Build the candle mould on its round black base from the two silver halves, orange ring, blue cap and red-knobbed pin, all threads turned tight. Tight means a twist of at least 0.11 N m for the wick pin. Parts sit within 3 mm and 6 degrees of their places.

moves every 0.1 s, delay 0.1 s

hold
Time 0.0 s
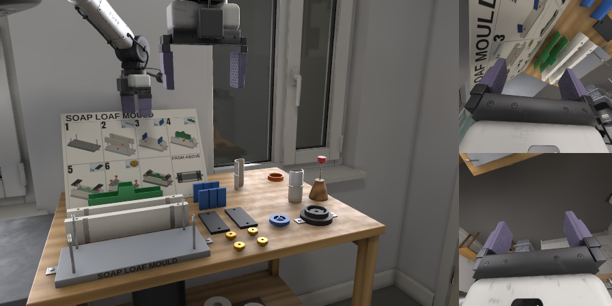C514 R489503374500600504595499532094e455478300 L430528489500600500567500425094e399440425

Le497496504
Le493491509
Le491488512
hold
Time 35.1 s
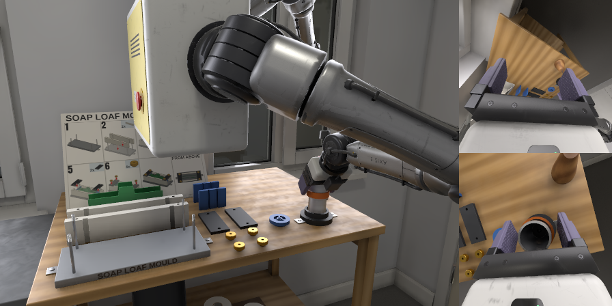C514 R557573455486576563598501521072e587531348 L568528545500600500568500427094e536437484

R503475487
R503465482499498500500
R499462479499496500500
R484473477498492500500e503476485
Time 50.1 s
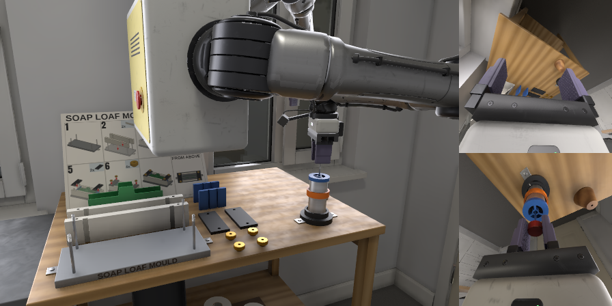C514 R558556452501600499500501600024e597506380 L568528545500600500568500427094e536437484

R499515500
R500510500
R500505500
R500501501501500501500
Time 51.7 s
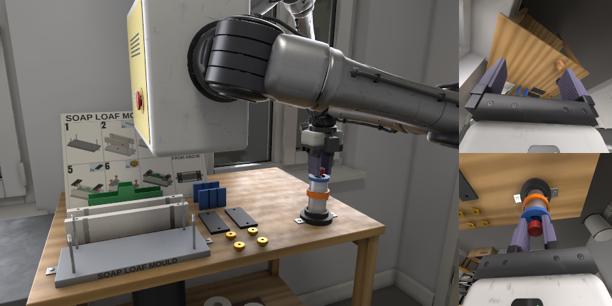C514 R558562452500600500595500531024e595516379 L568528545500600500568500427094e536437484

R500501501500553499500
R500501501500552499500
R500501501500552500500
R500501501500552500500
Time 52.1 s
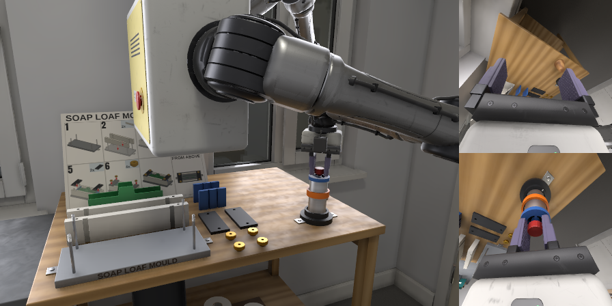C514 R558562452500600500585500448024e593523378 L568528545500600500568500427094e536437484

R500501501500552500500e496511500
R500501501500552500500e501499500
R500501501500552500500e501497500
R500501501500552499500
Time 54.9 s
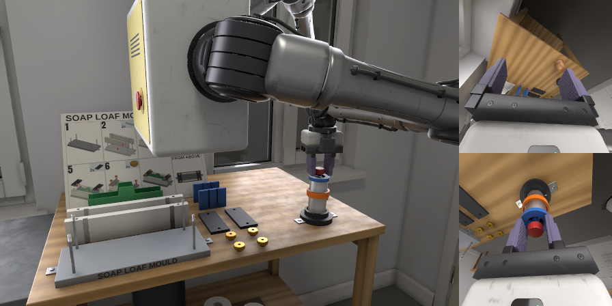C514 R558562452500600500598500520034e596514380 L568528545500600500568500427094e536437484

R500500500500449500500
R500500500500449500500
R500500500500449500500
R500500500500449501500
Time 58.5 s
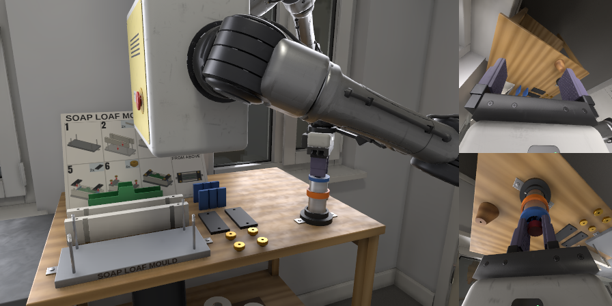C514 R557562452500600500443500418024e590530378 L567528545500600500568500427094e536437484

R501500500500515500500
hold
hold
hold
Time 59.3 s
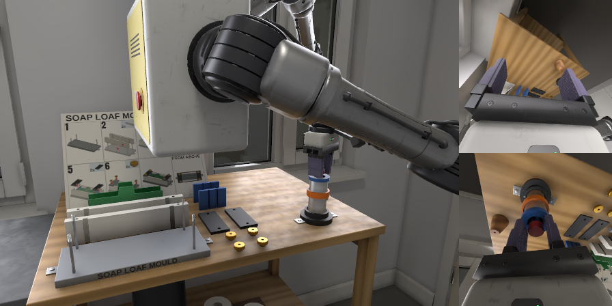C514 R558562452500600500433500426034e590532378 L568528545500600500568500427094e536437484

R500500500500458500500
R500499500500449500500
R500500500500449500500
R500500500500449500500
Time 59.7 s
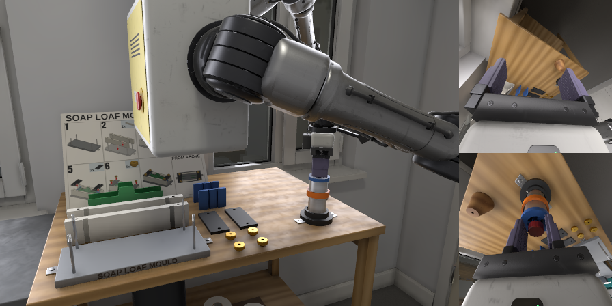C514 R558562452500600500495500400034e592526378 L568528545500600500568500427094e536437484

R500500500500449500500e506484500
R500500500500449500500
R500500500500449500500
R500500500500449500500
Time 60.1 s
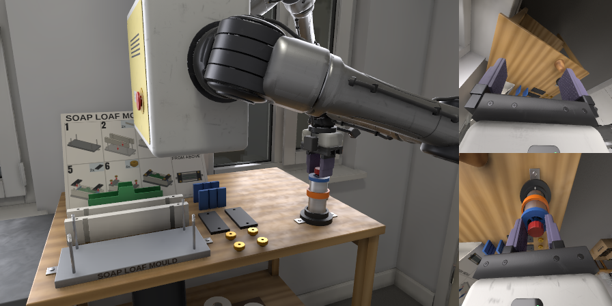C514 R558562452500600500558500419034e594521379 L568528545500600500568500427094e536437484

R500500500500449501500
R500499500500449501500
R500500500500449500500
R500500500500449500500
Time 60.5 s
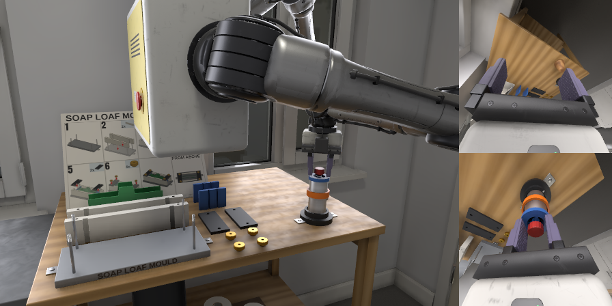C514 R558562452500600500600500491034e595515379 L568528545500600500568500427094e536437484

R500500500500449500500
R500500500500449500500e503486501
R500500500500449500500
R500499500500449500500
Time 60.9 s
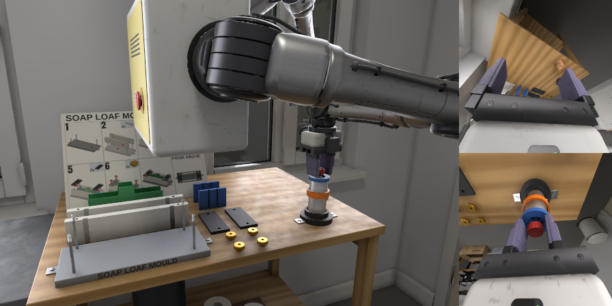C514 R557562452500600500584500555034e596512380 L568528545500600500568500427094e536437484

R500500500500449501500
R500500500500449501500
R500500500500449500500
R500500500500449500500
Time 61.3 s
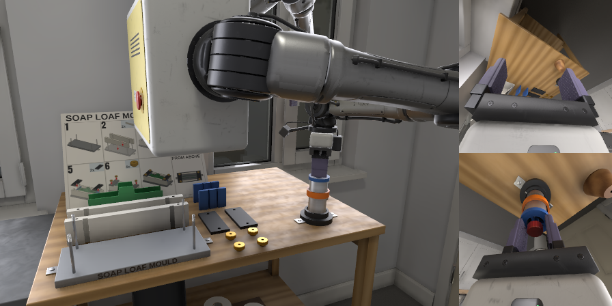C514 R558562452500600500513500599034e597506381 L568528545500600500568500427094e536437484

R500500500500449500500
R500500500500449500500
R500500500500452500480
R500499500500468500500
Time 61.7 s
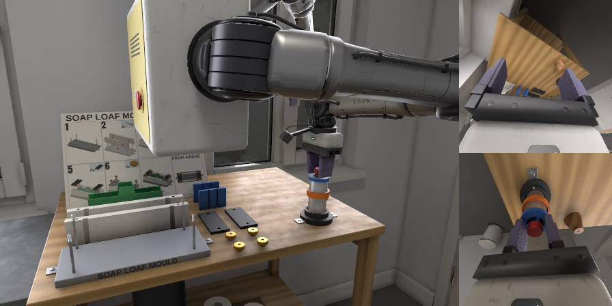C514 R558562452500600500442500582034e597503381 L568528545500600500568500427094e536437484

R500500500500490500500
R500500500500517500500e500501500
R500500500500539500500
R500500500500550500500
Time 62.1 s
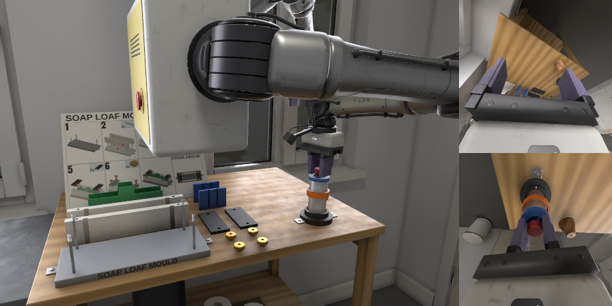C514 R558562452500600500449500586025e597503381 L568528545500600500568500427094e536437484

R500500500500551500500
R500500501500551500500
R500500501500551500500e499507499
R500500501500551500500
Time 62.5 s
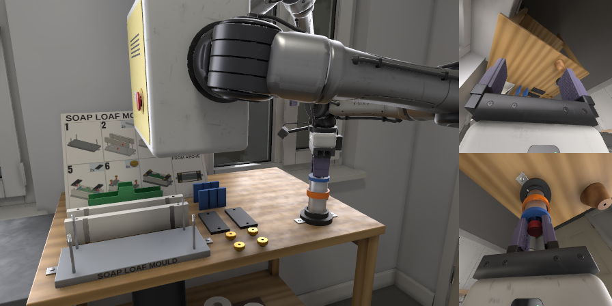C514 R558562452500600500532500595024e597507380 L568528545500600500568500427094e536437484

R500500501500551500500
R500500501500551500500
R500500501500551500500
R500500501500552500500
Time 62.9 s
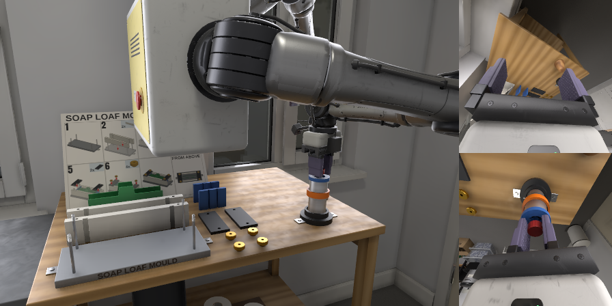C514 R558562451500600500584500555024e596511380 L568528545500600500568500427094e536437484

R500500501500552500500
R500500501500551500500
R500500501500551499500e498509500
R500500502500551499500
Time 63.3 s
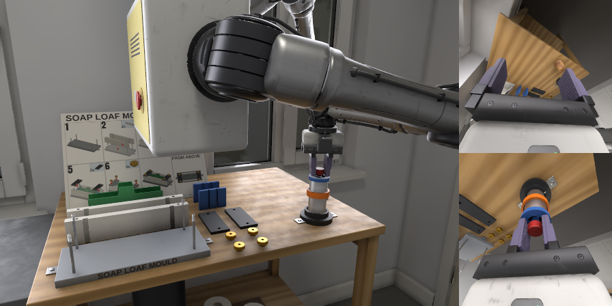C514 R557562451500600500598500481024e595516379 L568528545500600500568500427094e536437484

R500499501500551499500
R501499501501551499500
R501499501500551499500
R501499501500551500500
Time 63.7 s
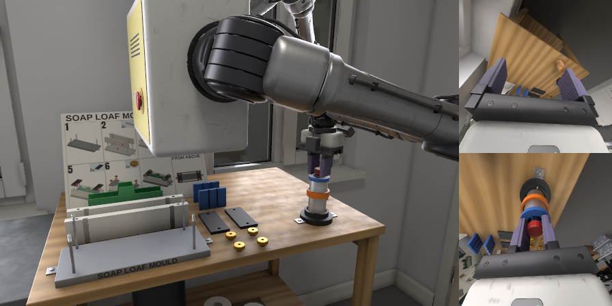C514 R557562451500600500558500419024e594520378 L567528545500600500568500427094e536437484

R501499501500551500500e497510499
R501499501500551499500
R501499501500551499500
R501499501500552500500
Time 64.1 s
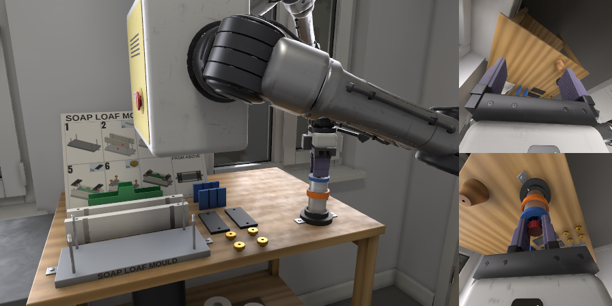C514 R557562452500600500486500401024e592526378 L567528545500600500568500427094e536437484

R501499501500548500510
R501499500500532500500
R501499500500514500500
R501499500500504500500
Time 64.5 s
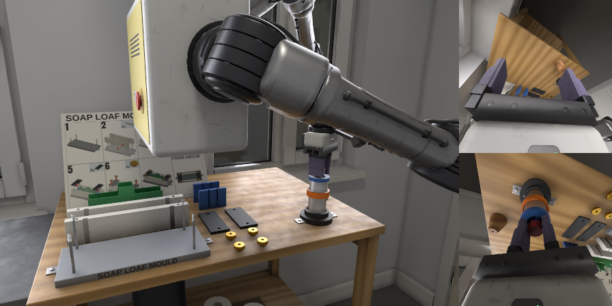C514 R558562452500600500433500425028e590531378 L568528545500600500568500427094e536437484

hold
hold
hold
hold
R500500500500479500500
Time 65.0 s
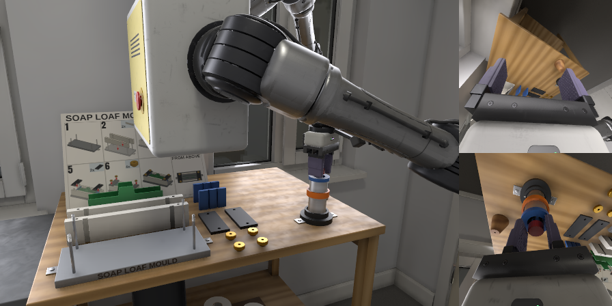C514 R558562452500600500433500426034e590531378 L568528545500600500568500427094e536437484

R500500500500458500500
R500500500500449500500
R500500500500449500500e506483501
R500500500500449500500
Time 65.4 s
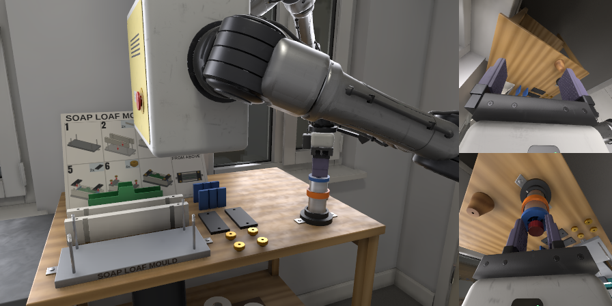C514 R558562452500600500495500400034e592525379 L568528545500600500568500427094e536437484

R500500500500449500500
R500500500500449500500
R500500500500449500500
R500500500500449500500
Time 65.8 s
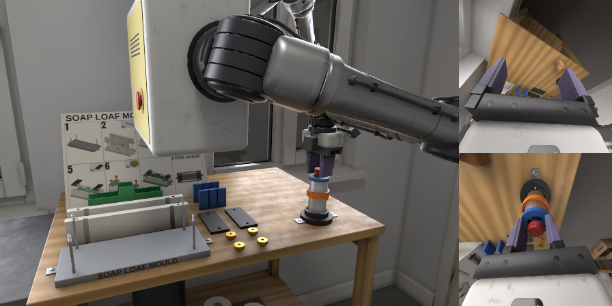C514 R558562452500600500558500419034e594521379 L568528545500600500568500427094e536437484

R500500500500449501500
R500499500500449501500
R500500500500449500500
R500500500500449500500
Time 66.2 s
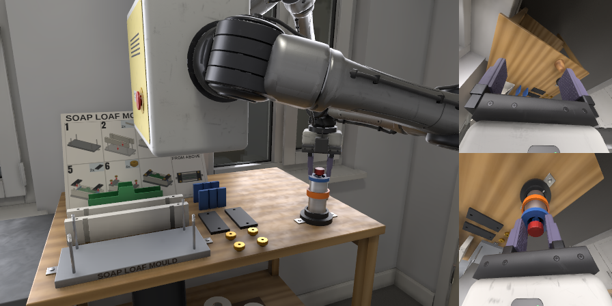C514 R558562452500600500600500491034e595515379 L568528545500600500568500427094e536437484

R500500500500449500500
R500500500500449500500e503486502
R500500500500449500500
R500499500500449500500
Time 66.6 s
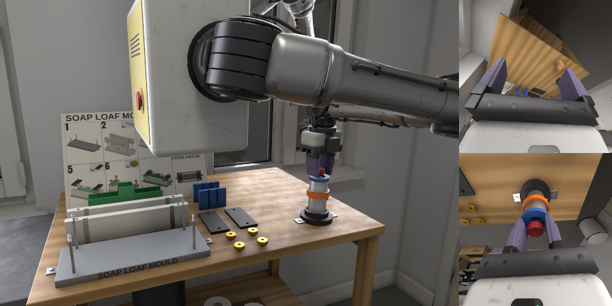C514 R558562452500600500584500555034e596511380 L568528545500600500568500427094e536437484

R500500500500449500500
R500500500500449500500
R500500500500449501500
R500500500500449501500
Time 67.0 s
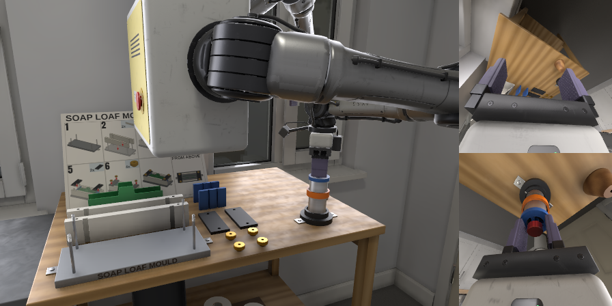C514 R557562452500600500513500599034e597506381 L568528545500600500568500427094e536437484

R500500500500449500500
R500500500500449500500
R500500500500452500480e501489502
R500499500500468500500
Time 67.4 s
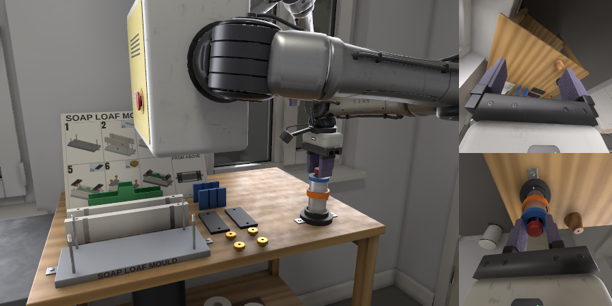C514 R558562452500600500449500586034e597504381 L568528545500600500568500427094e536437484

R500500500500490500500
R500500500500517500500
R500500500500539500500
R500500500500550500500
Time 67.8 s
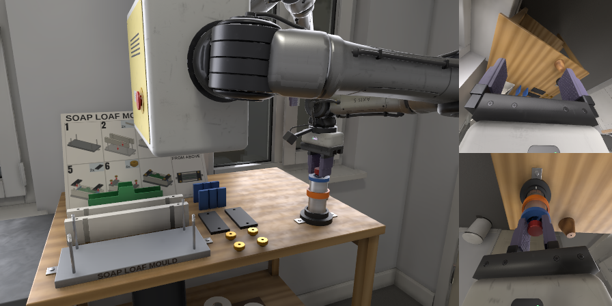C514 R558562452500600500457500590024e597503381 L568528545500600500568500427094e536437484

R500500501500552500500
R500500501500551500500
R500500501500551500500
R500500501500551500500
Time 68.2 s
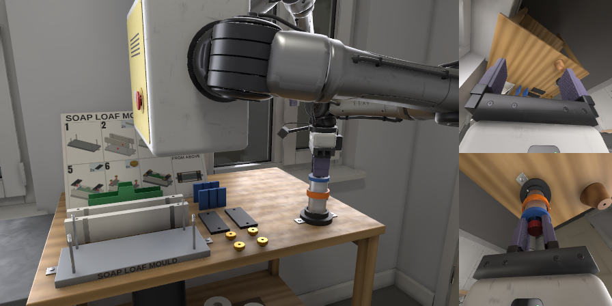C514 R558562452500600500532500595024e597508380 L568528545500600500568500427094e536437484

R500500501500551500500e499506500
R500500501500551500500
R500500501500551500500
R500500501500551500500
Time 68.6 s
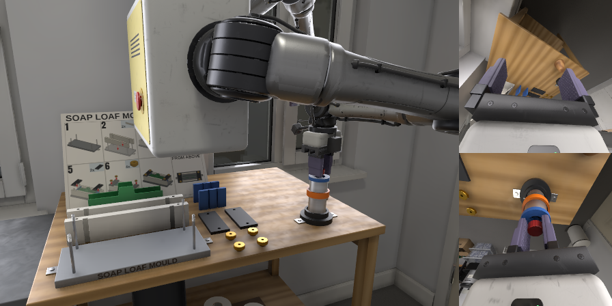C514 R558562451500600500589500546024e596511380 L568528545500600500568500427094e536437484

R500500501500551500500
R500500501500552500500
R500500501500552500500
R500500501500551500500
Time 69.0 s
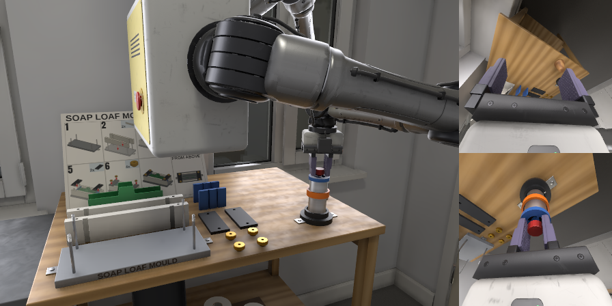C514 R557562451500600500596500472024e595516379 L568528545500600500568500427094e536437484

R500500501500551500500
R500500501500551499500
R501500501500551499500
R501500501500551500500e497509500
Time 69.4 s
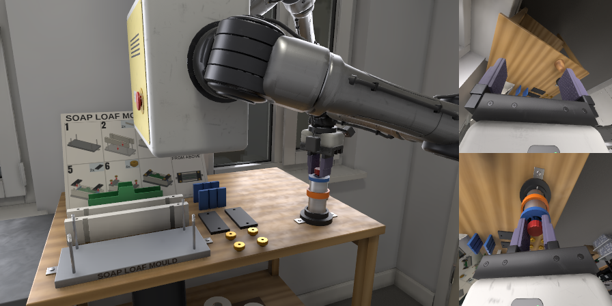C514 R557562451500600500558500419024e594520379 L568528545500600500568500427094e536437484

R501500501500551500500
R501500501500551499500
R501500501500551499500
R501500501500551500500
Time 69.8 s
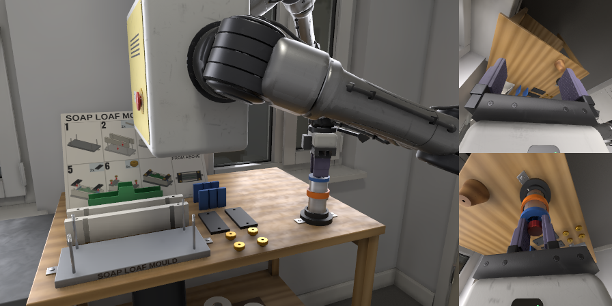C514 R557562452500600500486500401024e592525378 L567528545500600500568500427094e536437484

R501500501500548500510
R501500501500532500500
R501500500500514500500
R501500500500504500500
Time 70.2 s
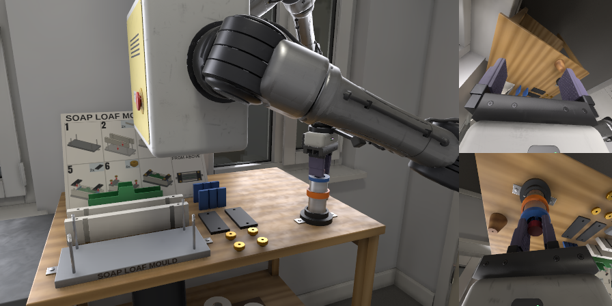C514 R557562452500600500434500425024e590531378 L568528545500600500568500427094e536437484

hold
R500500500500500500500
hold
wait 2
R499500500500479500500
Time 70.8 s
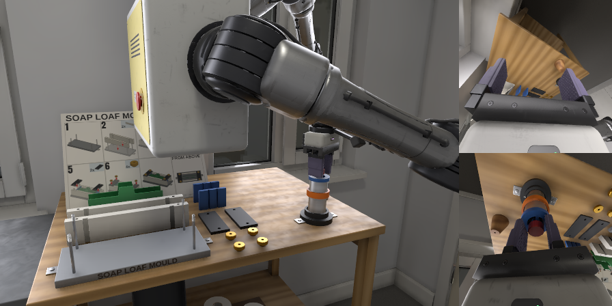C514 R558562452500600500433500426034e590531378 L568528545500600500568500427094e536437484

R499500500500457500500
R500499500500449500500
R501499500500449500500
R501500500500449500500e506483500
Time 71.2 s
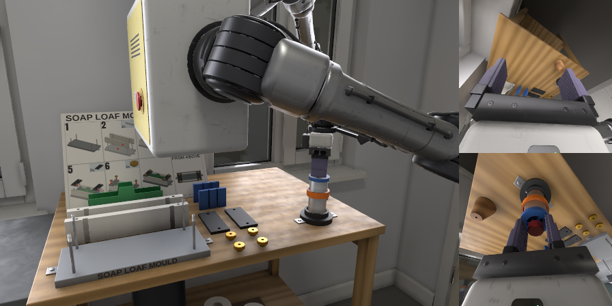C514 R557562452500600500477500403034e592527378 L568528545500600500568500427094e536437484

R500500500500449500500
R500500500500449500500
R500500500500449500500
R500500500500449500500
